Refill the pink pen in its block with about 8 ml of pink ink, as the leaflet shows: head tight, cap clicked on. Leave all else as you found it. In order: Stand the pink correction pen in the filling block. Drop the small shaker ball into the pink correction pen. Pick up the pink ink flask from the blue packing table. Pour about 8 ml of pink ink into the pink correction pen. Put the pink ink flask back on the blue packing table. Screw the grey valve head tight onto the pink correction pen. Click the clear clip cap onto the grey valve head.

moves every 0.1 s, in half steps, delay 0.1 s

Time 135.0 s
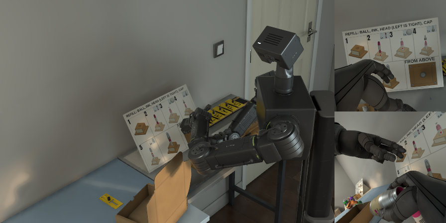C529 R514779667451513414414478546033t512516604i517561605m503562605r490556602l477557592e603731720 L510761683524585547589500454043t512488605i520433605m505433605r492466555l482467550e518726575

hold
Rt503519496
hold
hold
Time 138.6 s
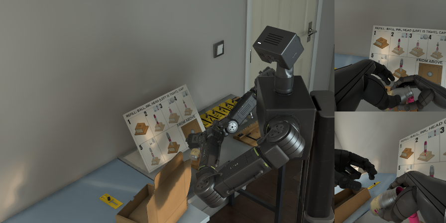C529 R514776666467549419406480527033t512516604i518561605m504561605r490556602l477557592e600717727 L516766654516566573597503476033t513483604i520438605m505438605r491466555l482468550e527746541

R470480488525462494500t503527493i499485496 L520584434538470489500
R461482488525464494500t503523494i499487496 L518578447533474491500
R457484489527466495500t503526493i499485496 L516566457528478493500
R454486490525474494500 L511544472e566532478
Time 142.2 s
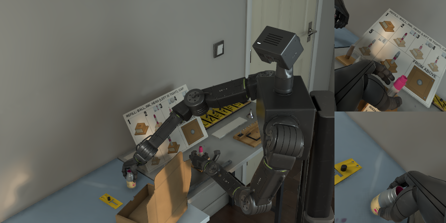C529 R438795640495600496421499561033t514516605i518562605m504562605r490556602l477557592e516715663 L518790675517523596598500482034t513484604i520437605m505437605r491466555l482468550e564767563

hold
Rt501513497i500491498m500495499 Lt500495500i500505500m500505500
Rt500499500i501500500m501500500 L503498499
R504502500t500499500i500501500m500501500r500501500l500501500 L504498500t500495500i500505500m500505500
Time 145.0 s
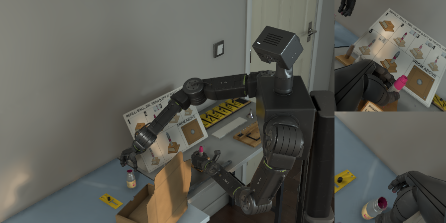C529 R438779640495600496421499561061t513503605i518576606m504576605r490570602l477573592e515705670 L518790675517523596598500482012t513474605i520450606m506450606r492465548l482465543e564767563

Rt500489499i502510499m502512500r502469458l505460469
Ri501506499r501485468l502477460
Rl500495473
Rt500499500l499503489
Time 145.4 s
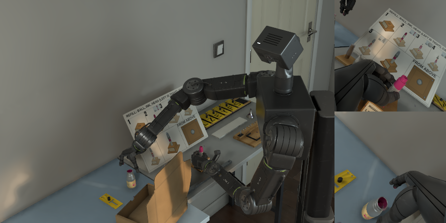C529 R438779640495600496421499561081t513490603i520588605m506589606r491533559l482531555e515705670 L518790675517523596598500482012t513474605i520450606m506450606r492465548l482465543e564767563

Rm500501500r501500498l501501497
R513498506t500509501i500494501m500495500r500501497l501501497e499490506
R532496517501498498500t500513502i500489501m500489500r500501497 L501500498
R558496532503496499500t500512501i500490500m500489500
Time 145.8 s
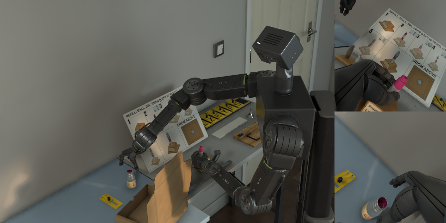C529 R439779640495600496421499561079t512493604i520583606m506586606r492533557l482533551e515704672 L518790675517523596598500482012t513474605i520450606m506450606r492465548l482465543e564767563

R584496546504492497500i500494499m500489500
R603498557504492497500i500500499m500495500 L503500499
R612498563503490495500t500502499i500497500m500496500e542472604
R615504565503490495500i500501500m500499500e548476600
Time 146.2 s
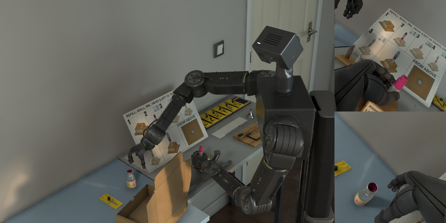C529 R451779648496600497419498558058t513504606i520576606m506574606r491534556l482533550e520700687 L518790675517523596598500482012t513474605i520450606m506450606r492465548l482465543e564767563

R615506565503492495500t500499500i500496500m500496499r500500499e554480596
R617512566503492495500t500498500i500499500m500499500e558488589
R615512565504492495500t500501499i500498500e562494584
R607522559t500501499e557498571
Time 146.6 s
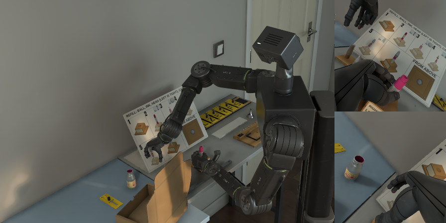C529 R469780659498600499416499554057t513503605i520573606m506572605r492534555l482533550e529697702 L518790675517523596598500482012t513474605i520450606m506450606r492465548l482465543e564767563

R590538549502494496500t500502500
R564548532t500504500i500498499m500498499
R538550518t500511500i500494500m500494499r500501498l500500498
R519540507501498498500t500500499i500501500m500501500r500500501l500499500
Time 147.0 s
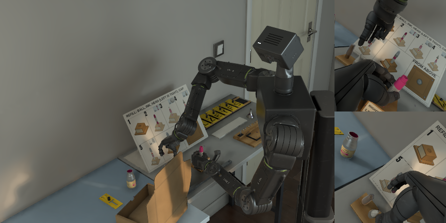C529 R483786666499600500414500551051t513507605i519571605m506571605r492534555l482533550e535700708 L518790675517523596598500482012t513474605i520450606m506450606r492465548l482465543e564767563

R506524501t500497500r500500501
Rl500500501
hold
hold
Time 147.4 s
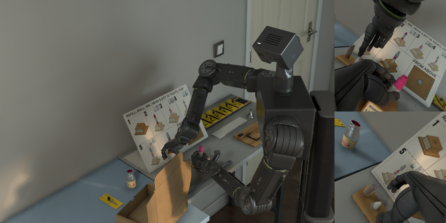C529 R484790667500600500414500551054t512506605i520572605m506573605r492534555l482533550e535701708 L518790675517523596598500482012t513474605i520450606m506450606r492465548l482465543e564767563

hold
R504510497t500505500i500495500m500494500
R504522497t500511500i500489500m500489500
R504538497t500503500i500495500m500495500
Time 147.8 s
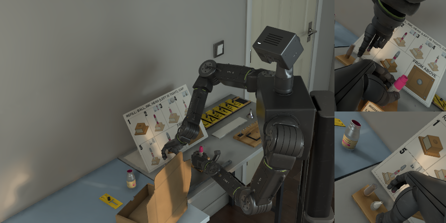C529 R484791667500600500414500551048t513509605i520570606m506569605r492534556l482533550e535702708 L518790675517523596598500482012t513474605i520450606m506450606r492465548l482465543e564767563

R502546496t500506499i500498499m500497499r500500499l500500499e502544492
R504546497t500501500i500497500m500498500r500501500l501500500e502542492
R504542497t500504500i500495500m500496500r500500501
R503532499i500499500m500499500r500500501
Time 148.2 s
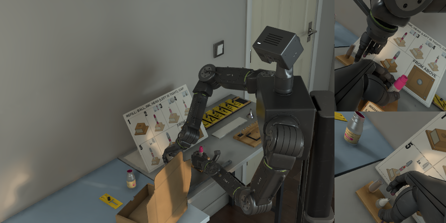C529 R484798667500600500414500551036t513515604i520563605m506564605r492534555l482533550e535708706 L518790675517523596598500482012t513474605i520450606m506450606r492465548l482465543e564767563

R501524498t501511498i500496499m500495499r500500498l500500499
R501514498t500501500i500499500m500499500r500500499l499500500
R501506498t500507499i500495500m500496500r500500499l500500499
Rt500497501i500500501m500501501r500500501l500500501
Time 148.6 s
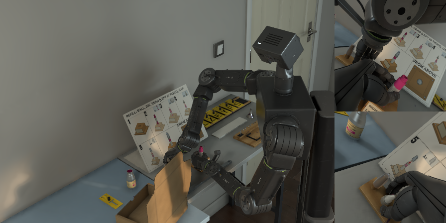C529 R484802667500600500414500551027t513521604i520560605m506560605r492534555l482533550e535711705 L518790675517523596598500482012t513474605i520450606m506450606r492465548l482465543e564767563

R504500497500498500500
Ri500502500
Rt500497500i501502500
Rt500503500i501497500m500497500
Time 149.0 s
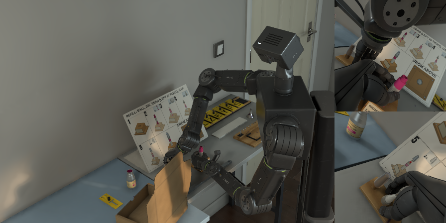C529 R484802667500600500413500550028t513519605i520560605m505560605r492534556l482533550e535711706 L518790675517523596598500482012t513474605i520450606m506450606r492465548l482465543e564767563

Rt500505500i500495500m500495500
Ri500494500m500495500
Rt500505500i500494500m500495500
Rt500505500i500494500m500495500
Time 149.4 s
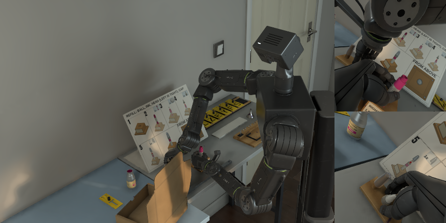C529 R484802667500600500413500550021t513522605i520555606m505556605r492534556l482533550e535710706 L518790675517523596598500482012t513474605i520450606m506450606r492465548l482465543e564767563

Rt500506500i500494500m500495500
Rt500506500i500494500m500495500
Rt500502499i500499499m500494499
Rt500511497i499495498m500496498r500500499l500500499
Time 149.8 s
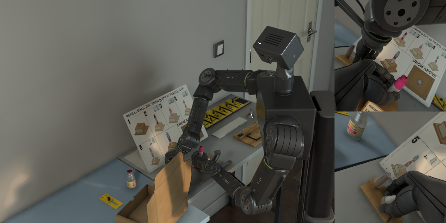C529 R484802667500600500413500550014t513524606i521550606m506551606r492534556l482533550e535710706 L518790675517523596598500482012t513474605i520450606m506450606r492465548l482465543e564767563

Rt501519493i498492496m499494496r500500497l501500498
R501498498t502527490i497489496m499491495
R500486500t503525490l501500498
R503466499t503523491i498488496r500500498l501500498
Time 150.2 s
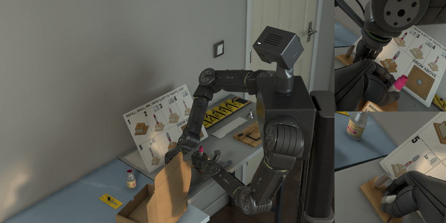C529 R484802667500600500413500550011t512526605i520550605m505550605r492534553l483533548e535710706 L518790675517523596598500482012t513474605i520450606m506450606r492465548l482465543e564767563

R511432501502490501500i498487495r500500498
R522404504502480501500m500489495r500500498l500500498e532440544
R538388509500468500500e561438564
R551388513500460500500r500500498l500500498e586446576
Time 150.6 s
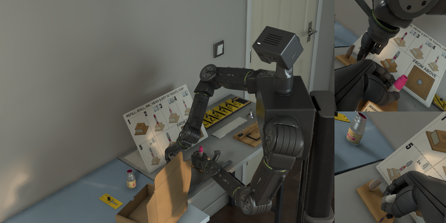C529 R486792667500600500410500544011t513527604i521550606m506550605r492534551l483533546e540703712 L518790675517523596598500482012t513474605i520450606m506450606r492465548l482465543e564767563

R567406518500454500500e607462579
R580428522500450500500r500500498l500501498e623482573
R590456525500450500500
R599476524500448500500
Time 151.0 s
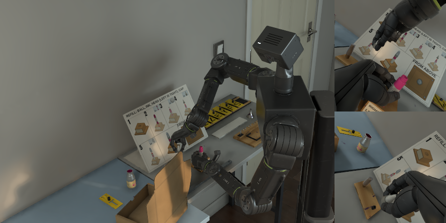C529 R496777671500600500402500521011t513527604i521550606m506551605r492534549l482534544e558698724 L518790675517523596598500482012t513474605i520450606m506450606r492465548l482465543e564767563

R604490527500450500500r500501499l500501499
R604498527500450500500
R589504522500458500500
R568508516500468500500
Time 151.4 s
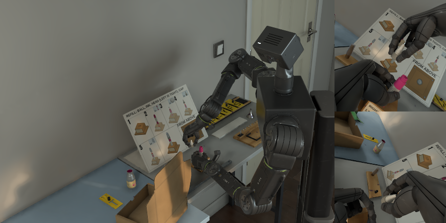C529 R512776675499600500400499494011t513527604i521550606m506551605r492534548l482535543e580698730 L518790675517523596598500482012t513474605i520450606m506450606r492465548l482465543e564767563

R540506508r499501499
R521504503
hold
hold
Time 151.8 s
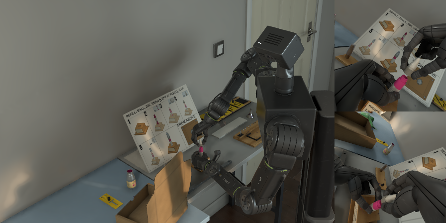C529 R519777677499600500401499483011t513527604i521550606m506551605r491535547l482535543e586698731 L518790675517523596598500482012t513474605i520450606m506450606r492465548l482465543e564767563

hold
R503502499497500501500
R503504499
R504506497496500503500
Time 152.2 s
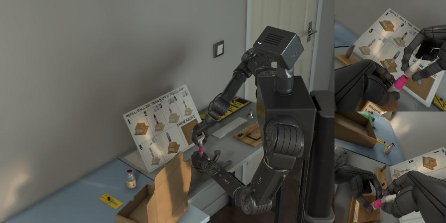C529 R519777677499600500401499483011t513527604i521550606m506551605r491535547l482535543e587698731 L518790675517523596598500482012t513474605i520450606m506450606r492465548l482465543e564767563

R504506497496500505500
R504506497
R503506499497494501500
R503506499498466499500
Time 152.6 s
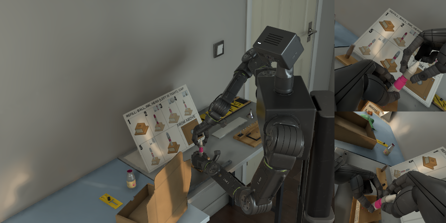C529 R519778677497600498401497483011t513527604i521550606m506551605r491535547l482535543e587699731 L518790675517523596598500482012t513474605i520450606m506450606r492465548l482465543e564767563

R503504499500434500500
R503502499500416500500
R498502499499410502500
R498502499498408504500
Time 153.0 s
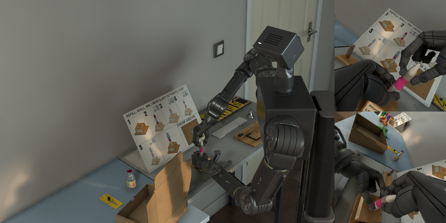C529 R520779677500600497412499452011t514527605i520550606m506550605r491535547l482535543e589698731 L518790675517523596598500482012t513475605i520450606m506450605r492465548l482465543e564767563

R496502498498406504500
R499500497498402504500
R501500498497396501500
R502500496497392501500t497522491m499492496r500501500
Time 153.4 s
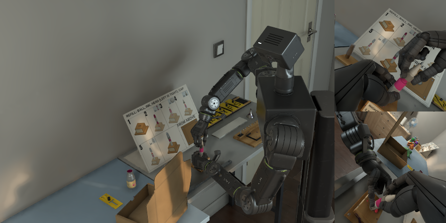C529 R519779677500600498447498415010t517527605i521550606m506548604r491535547l482535543e583698731 L518790675517523596598500482012t513475605i520451606m506450605r492465548l482465543e564767563

R499502497496390500500
R499502497497390501500
R499502497498390499500
R500504496500390500500t496522492m500492497
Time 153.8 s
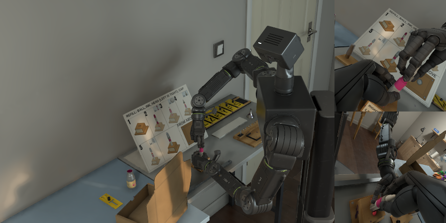C529 R519779677501600497504497400010t517527604i521550606m505549604r491536547l482535543e570699728 L518790675517523596598500483012t513475605i520451606m506450605r492465548l482465543e564767563

R502504496500390500500e405506467
R502504496500390500500
R501502498501390498500e408498457
R501502498503404499500e419488460 Le499498502
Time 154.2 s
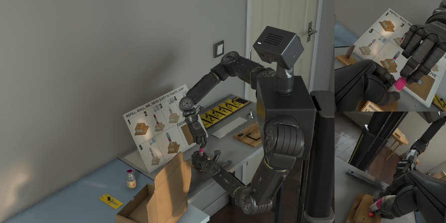C529 R519779677502600498560497420011t513526605i520549605m505550605r491536547l482535543e556700723 L518790675517523596598500483012t513475605i520450606m506450605r492465548l482465543e564767563

R501498498503436499500
hold
hold
Rt503522491m499489494
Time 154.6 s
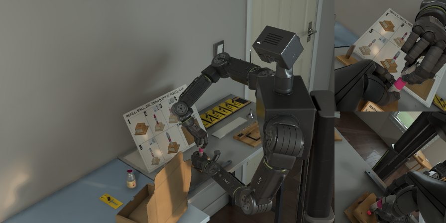C529 R519779677503600500583497445011t511527605i520549605m506551605r491536547l482535543e550698720 L518790675517523596598500482012t514475605i520450606m506450605r492465548l482465543e564767563

hold
hold
hold
hold
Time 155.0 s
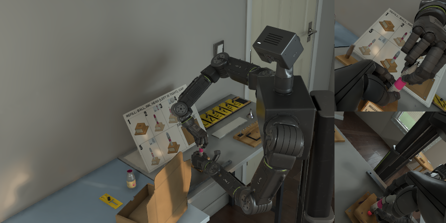C529 R519780677503600500584497445011t511527604i520549605m505551605r491536547l482535543e550698720 L518790675517523596598500482012t514475605i520450606m506450605r492465548l482465543e564767563

R502498496t504522492
hold
hold
R502498496
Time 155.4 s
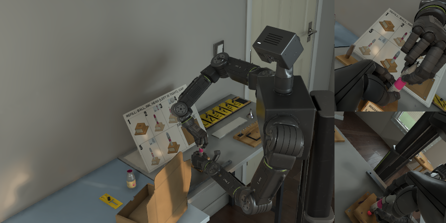C529 R519780677503600500584497445011t511527604i520549605m505551605r491536547l482535543e550698720 L518790675517523596598500482012t514475605i520450606m506450605r492465548l482465543e564767563

hold
hold
Rt505522491
hold
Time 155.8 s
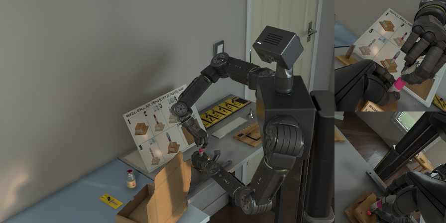C529 R519780677503600500584497445011t511527605i520549605m505551605r491536547l482535543e550698720 L518790675517523596598500482012t514475605i520450606m506450605r492465548l482465543e564767563

hold
hold
hold
hold
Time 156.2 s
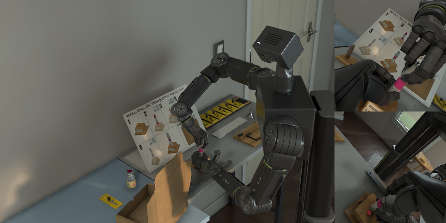C529 R519780677503600500584497445011t512527604i520549605m505551605r491536547l482535543e550698720 L518790675517523596598500482012t514475605i520450606m506450605r492465548l482465543e564767563

hold
hold
R502498496t503519493i498489496m500491496
R502498496499500502500t501508498i499496499m500496499
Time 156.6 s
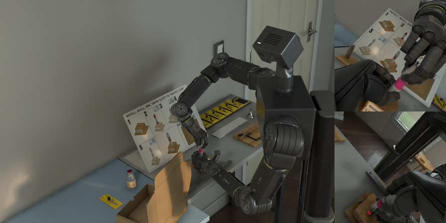C529 R519780677503600500584497445011t512527604i520549605m505551605r491536547l482535543e550698720 L518790675517523596598500482012t514475605i520450606m506450605r492465548l482465543e564767563

R500498496t500499500i500501500m500501500
R500498496497500501500t500499500
R499498497497500501500t500499500i500501500m500502500
Rt500498500i499502500m500502500
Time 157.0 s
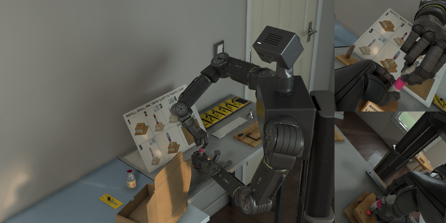C529 R519779676503600499584497445015t512525605i521551606m505552605r491536547l482535543e550698720 L518790675517523596598500482012t514475605i520450606m506450605r492465548l482465543e564767563

R502498496499500502500t500496500i500505500m500504500
R502498496499508502500t500493500i500510499m500507500r500500501l501498502
R502498496499544502500i499509499r500498505l500498504
R503498499500586500500i499505500r500499504e560496533
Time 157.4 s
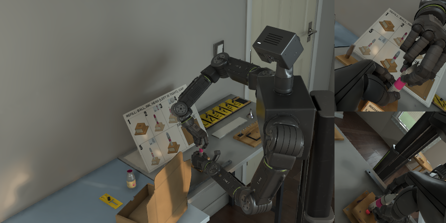C529 R518779676502600498582498444027t512520605i521559605m505558605r491536548l482534544e551699721 L518790675517523596598500482012t513475605i520450606m506450605r492465548l482465543e564767563

R502498501501620498500t501499500i499501500r500498504
R502498501502636496500i500499500r500498503l501500501
R502496501502642496500r500499503l501500501
R503496499501644498500l501500501
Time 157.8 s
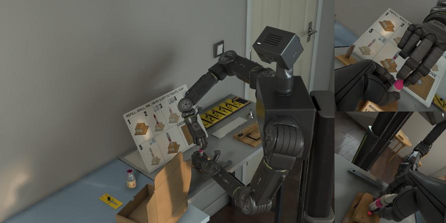C529 R518780676502600499525499403031t513518605i520561605m505560605r492533554l482533547e565698727 L518790675517523596598500482012t513475605i520450606m506450605r492465548l482465543e564767562

R503496499501644498500l500500501
R503498499501640498500r500501501l500500501
R503496499500628500500l500500502
R503496495499614502500
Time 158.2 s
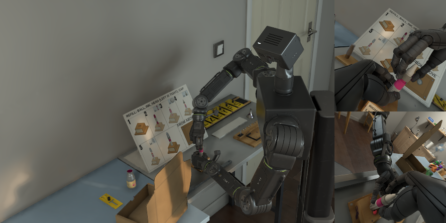C529 R519780677503600500458502409031t513518605i520561605m505560605r492534555l482533548e582698731 L518790675517523596598500482012t513475605i520450606m506450605r492465548l482465543e564767562

R502494492498604504500
R502494492499600502500
R501494494499600502500
R500494496499604502500
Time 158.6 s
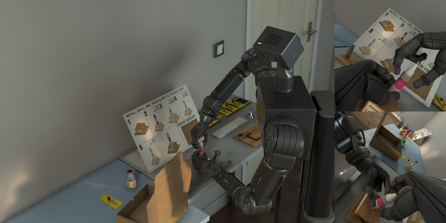C529 R519780677504600499415503447031t513518605i520561605m505560605r492534555l482533550e587699731 L518790675517523596598500482012t513475605i520450606m506450605r492465548l482465543e564767562

R498494495501618503500
R497494496503628504500
R497494496503622504500
R497494496503610504500
